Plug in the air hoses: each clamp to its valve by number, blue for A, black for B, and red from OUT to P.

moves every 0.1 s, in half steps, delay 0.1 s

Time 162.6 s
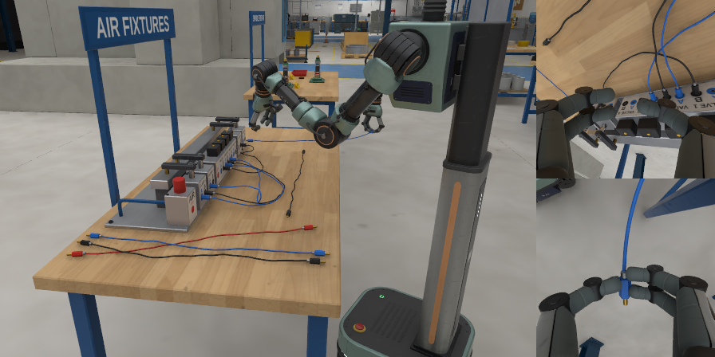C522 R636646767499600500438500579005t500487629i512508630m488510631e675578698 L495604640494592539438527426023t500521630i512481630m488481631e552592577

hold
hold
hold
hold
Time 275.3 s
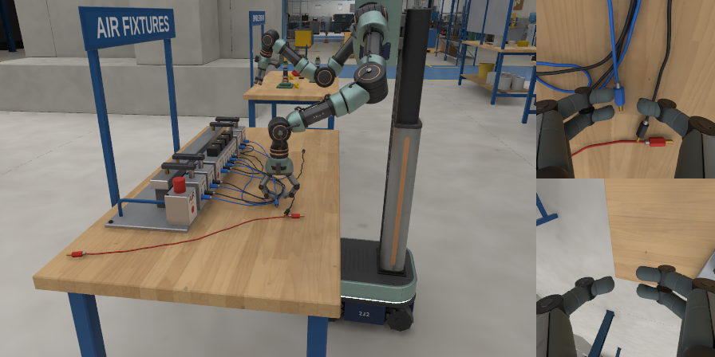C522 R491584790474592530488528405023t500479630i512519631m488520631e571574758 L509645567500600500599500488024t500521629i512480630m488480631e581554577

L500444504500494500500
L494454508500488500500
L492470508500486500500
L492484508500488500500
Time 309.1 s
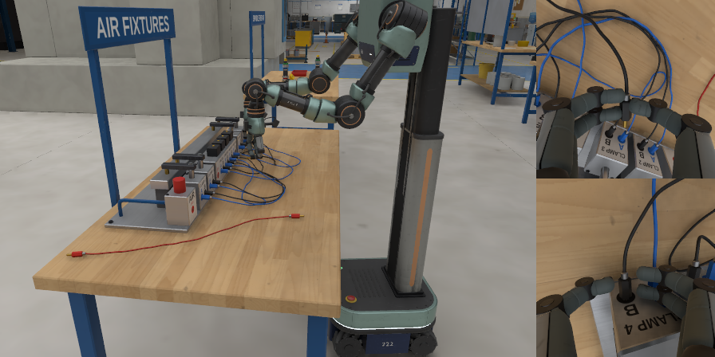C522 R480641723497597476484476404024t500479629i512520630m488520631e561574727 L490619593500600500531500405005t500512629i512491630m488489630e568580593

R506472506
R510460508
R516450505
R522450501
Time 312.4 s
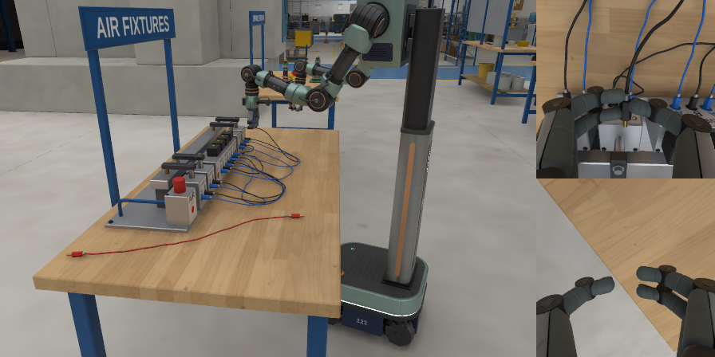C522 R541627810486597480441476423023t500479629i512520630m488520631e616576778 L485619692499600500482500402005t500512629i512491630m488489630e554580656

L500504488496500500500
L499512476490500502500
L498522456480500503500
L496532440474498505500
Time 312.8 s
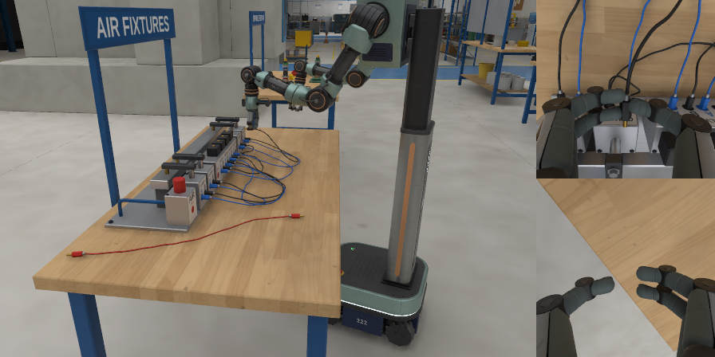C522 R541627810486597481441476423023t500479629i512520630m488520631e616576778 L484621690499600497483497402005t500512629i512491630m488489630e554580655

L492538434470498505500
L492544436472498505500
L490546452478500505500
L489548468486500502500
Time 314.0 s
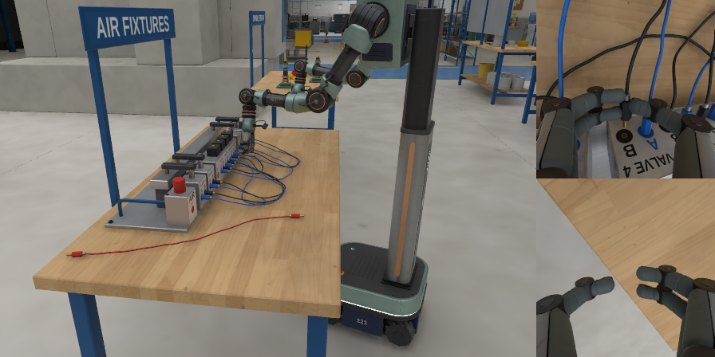C522 R541627810486597481441476423023t500479629i512520630m488520631e616576778 L479641673495596471484471406005t500512629i512491630m488489630e553580653

hold
hold
L500498500
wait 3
L500498498
L496498498498500500500
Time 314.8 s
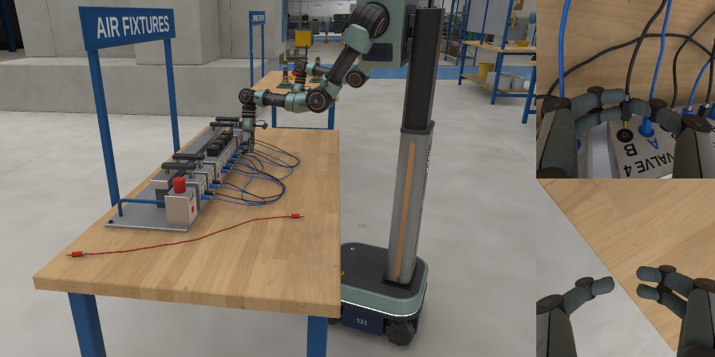C522 R541627810486597481441476423023t500479629i512520630m488520631e616576778 L479641673495596471484471406005t500512629i512491630m488489630e553580653

L488498500
L484498501
L482496501
L484498501
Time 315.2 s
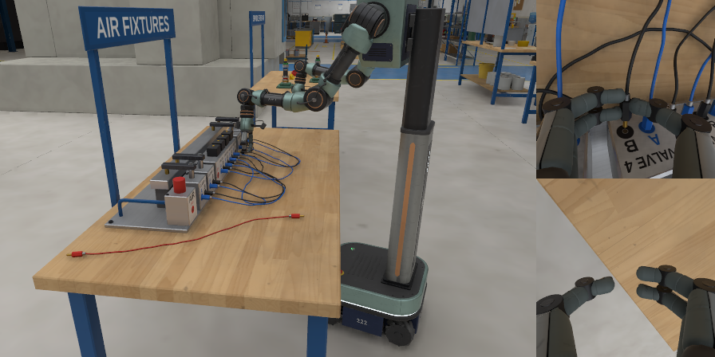C522 R541627810486597481441476423023t500479629i512520630m488520631e616576778 L477641673495595471484470406005t500512629i512491630m488489630e550579654

L482498503
L482496503
L476494503
L466494505
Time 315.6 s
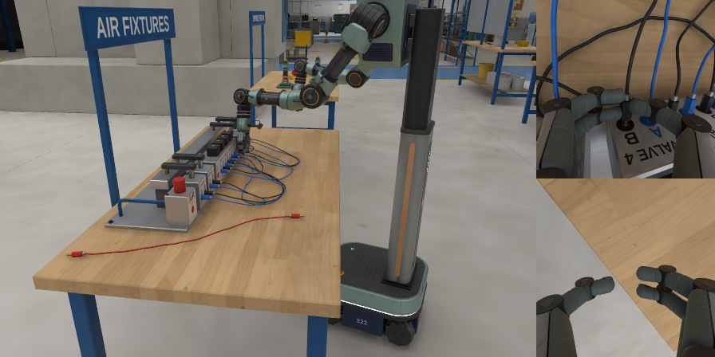C522 R541627810486597481441476423023t500479629i512520630m488520631e616576778 L474641674496595470484470406005t500512629i512491630m488489630e547576655

L462494505
L456492506t500477480i500519486m500521486
L460492505
L456490506
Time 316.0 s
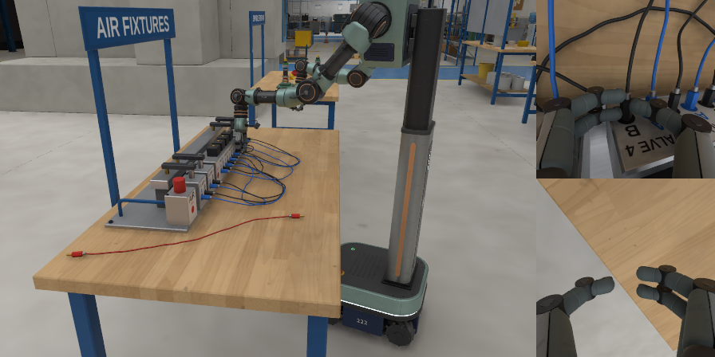C522 R542626810486597481441476423023t500479629i512520630m488520631e615576778 L471641674497595470484470406005t500512629i512492630m488489630e542573656

hold
hold
hold
L470492503
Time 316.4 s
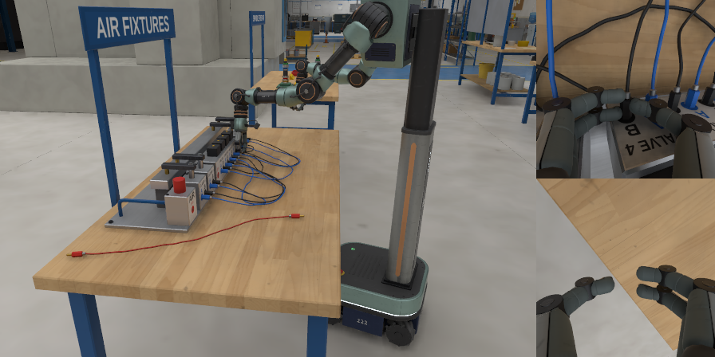C522 R542626810486597481441476423023t500479629i512520630m488520631e615576778 L471641674496595470483470406005t500512629i512492630m488489630e542572657

L482494503
L496494500
L506496498
L506496498
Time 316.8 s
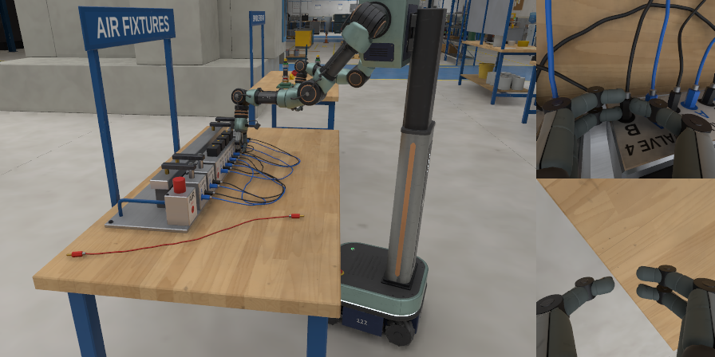C522 R541627810486597481441476423023t500479629i512520630m488520631e615576778 L471641674495595470484470406005t500512629i512492630m488489630e544574656

hold
hold
hold
R508498494500508498500 Lt500481486i500515490m500517490
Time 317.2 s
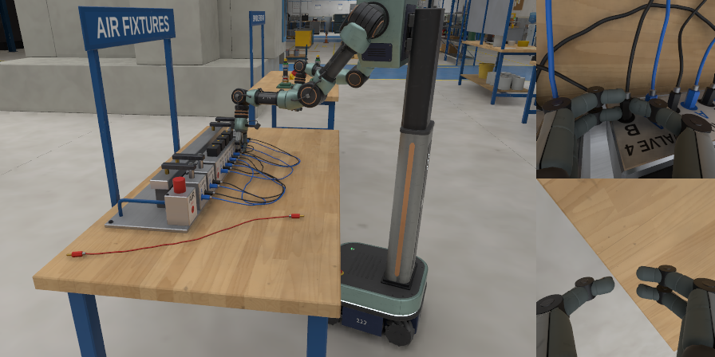C522 R540627810486597481441476423023t500479629i512520630m488520631e615576778 L471641674495595471484470406005t500512629i512492630m488489630e545575655

R512498490498518496500 Lt500493496i500506497m500506497
R521500483498532492500 Lt500501500i500499500m500499500
R527500479498542490500 L504498500t500502500i500498500m500498500
R531502473498550490500 Lt500504500i500496500m500497500
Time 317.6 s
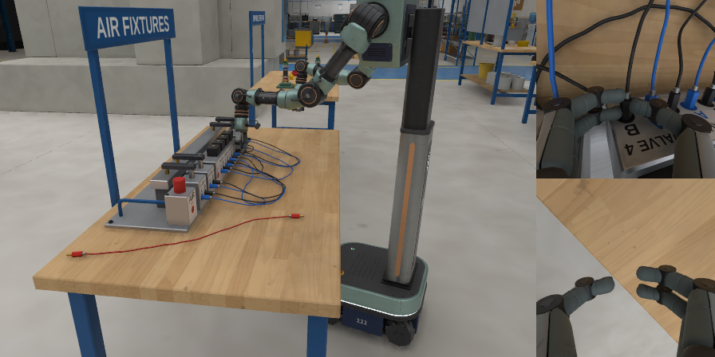C522 R543627809487597481431478432023t500479629i512520630m488520631e618577777 L471641674495595471484470406006t500513630i512491630m488489631e545575655

R533504471496554488500 L502498500t500505500i500495500m500496500
R533504471496558488500 L500492500t500508500i500491500m500492500
R531502473496556488500 L500484502t500506500m500494500
R533502473498558488500 L504472506t500503500
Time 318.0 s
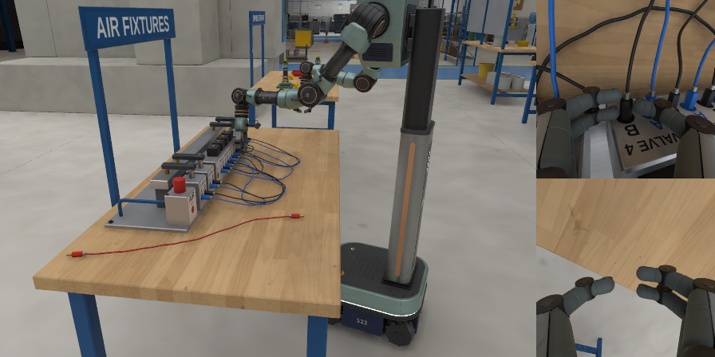C522 R549628803488598484409483463023t500479629i512520630m488520631e625581773 L472640674495595471484470406016t500518630i512486630m488484631e545575656

R533502473498558488500 L510460508m500498500
R533504471498558488500 L518452505t500499500
R533504473498556490500 L528450497
R533502473498558490500 L544458486
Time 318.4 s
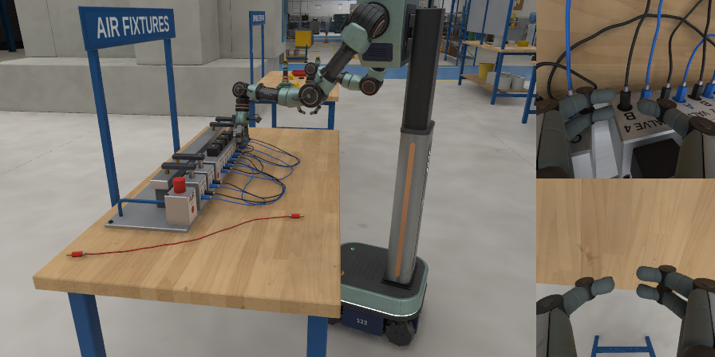C522 R556629798490599487400491503023t500479629i512520630m488520631e631584769 L473633676495596471484470406024t500521630i512481630m488480631e547576656

R533502473498558490500 L553470478
R533502473498558492500 L549484478
R533504471498558492500 L537492481
R531504473500558492500 L520498489
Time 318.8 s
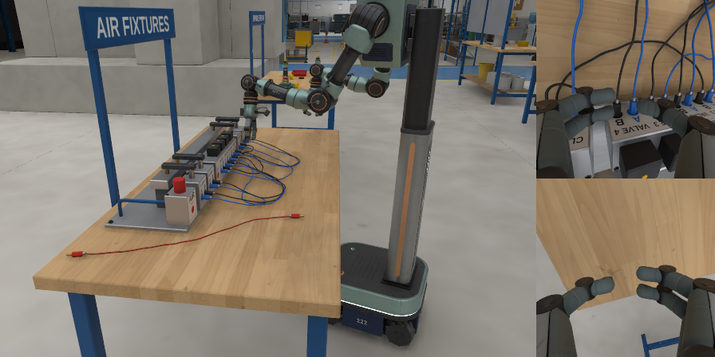C522 R562630792492599489410497544023t500479629i512520630m488520631e638586765 L483627673495596471484470406023t500521630i512481630m488480631e556581653

R531504473500558490500 L508500496
R533502473500558492500
R533502473500558492500
R533504471500558492500
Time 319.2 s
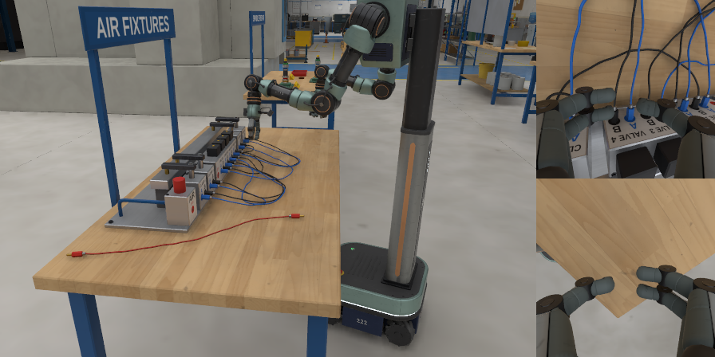C522 R569631787494599492436502577023t500479629i512520630m488520631e644588760 L485627671495595471484470406023t500520630i512481630m488480631e558583652

R533504471500558494500
R533502471500558494500
R533502473500558494500
R533504473502558494500
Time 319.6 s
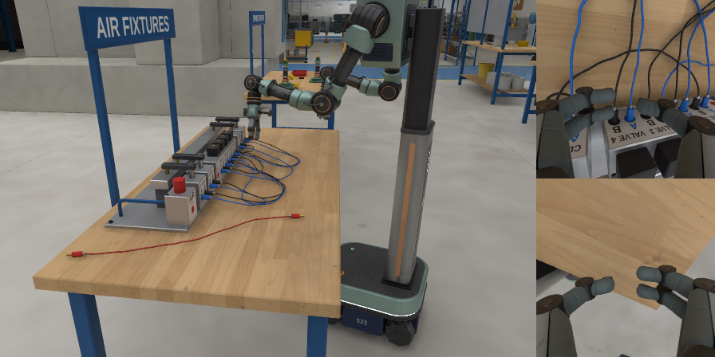C522 R576632781495600494473505596023t500479629i512520630m488520631e650589754 L485627671495595471484470406023t500520630i512481630m488480631e558583652

R533504473502558494500
R531502473502558496500
R533502473502558496500
R533504473502556496500
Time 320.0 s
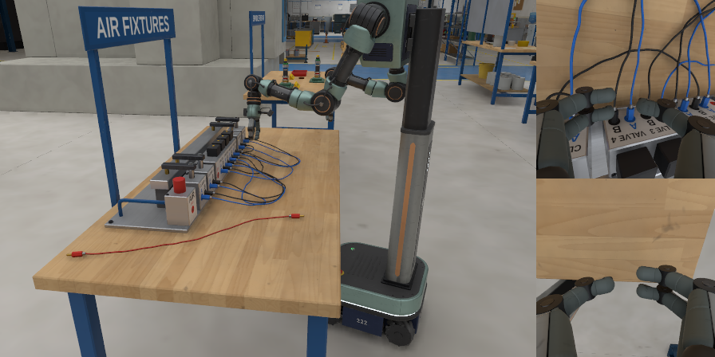C522 R582633776497600497515504599023t500479629i512520630m488520631e656589747 L485627671495595471484470406023t500520630i512481630m488480631e558582652

R533504471502558496500
R531504473502556496500
R529502477502550496500
R521502481502538498500
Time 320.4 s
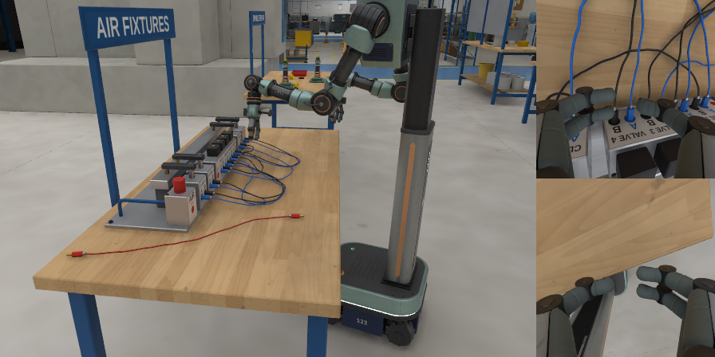C522 R589634770499600499553502585023t500479629i512520630m488520631e661588738 L485627671495595471484470406023t500520630i512481630m488480631e558582652

R516500487502526500500
R508500494502514500500
hold
hold
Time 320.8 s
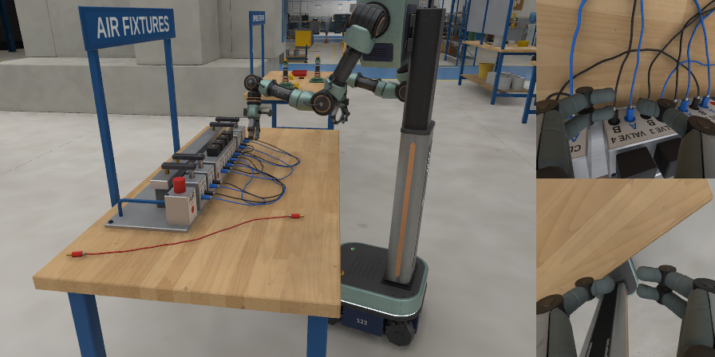C522 R592634768500600500570500572023t500479629i512520630m488520631e664587734 L485627671495595471484470406023t500520630i512481630m488480631e558582652

hold
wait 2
R504498500
hold
hold
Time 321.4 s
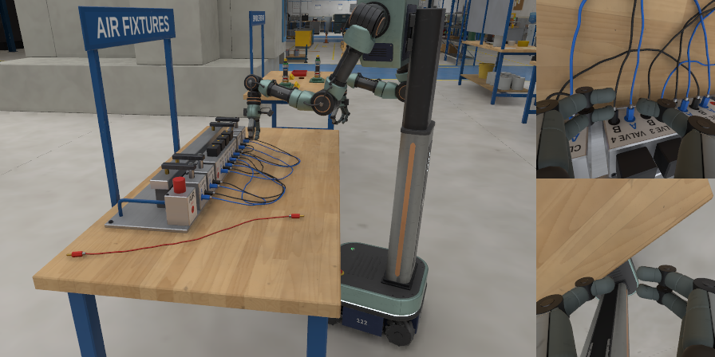C522 R592634768500600500570500572023t500479629i512520630m488520631e663587734 L485627671495595471484470406023t500520630i512481630m488480631e558582652

hold
B500501501
B500506503
B500512506
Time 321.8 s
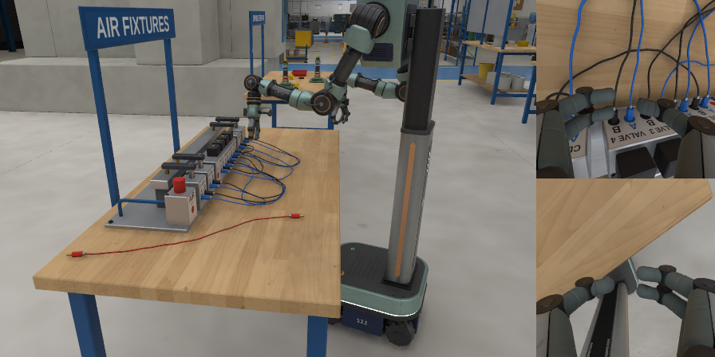C522 R592634768500600500570500572023t500479629i512520630m488520631e664587734 L485627671495595471484470406023t500520630i512481630m488480631e558582652

B500519510
B501525513
B501532516
B501538519
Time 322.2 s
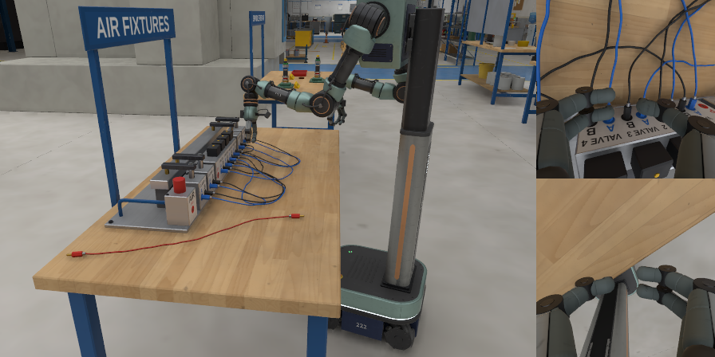C522 R586634759500600500567500574023t500479629i512520630m488520631e659587728 L481626659496595470487470405023t500520630i512481630m488480631e555582644

B500543522
B500548526
B500552528
B500556530
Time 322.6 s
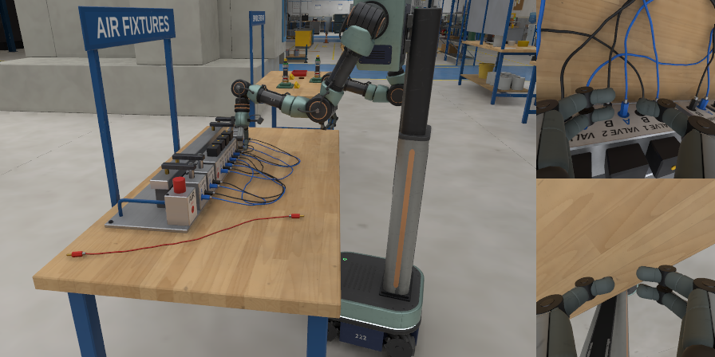C522 R572634739500600500562500578023t500479629i512520630m488520631e648587714 L475627633498595470494470405023t500520630i512481630m488480631e549582624

B500563533
B500565534
B500569536
B499570537
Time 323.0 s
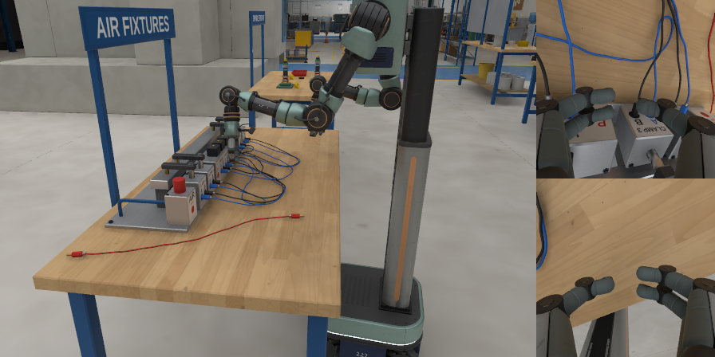C522 R555634710500600500555500584023t500479629i512520630m488520631e633587693 L468627594501595470503470405023t500520630i512481630m488480631e544582594

B499574539
B499575540
B499577541
B499577541
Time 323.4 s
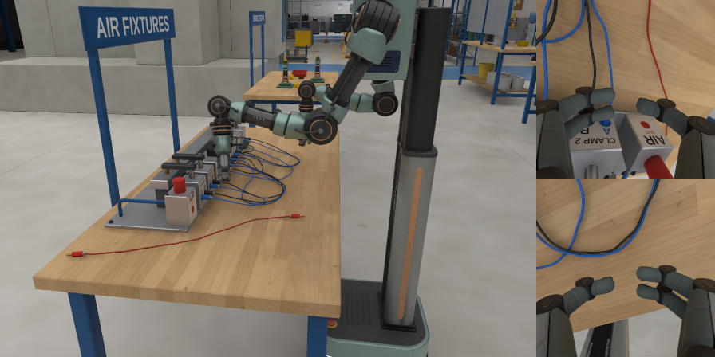C522 R539634673500600500545500590023t500479629i512520630m488520631e619587666 L466626549505595470514470406023t500520630i512481630m488480631e541583557

B500576540
B500575539
R502500504 B499576540
B499573538
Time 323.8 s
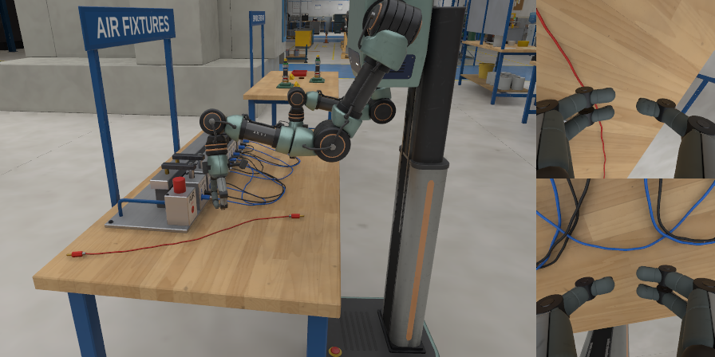C522 R526634634500600500534500594023t500479629i512520630m488520631e607587636 L468627501508595471525470408023t500520630i512481630m488480631e542583519

B499572538
B500567536
B500565535
B500561532
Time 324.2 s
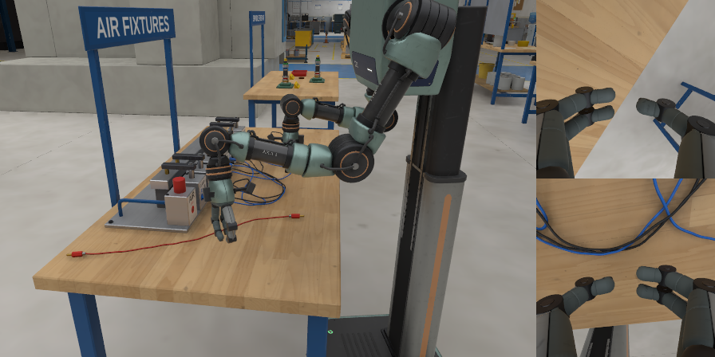C522 R519634596500600500523500597023t500479629i512520630m488520631e599587607 L476627458511596473535470411023t500520630i512481630m488480631e548583483

B500557530
B500553528
B500547525
B500541521
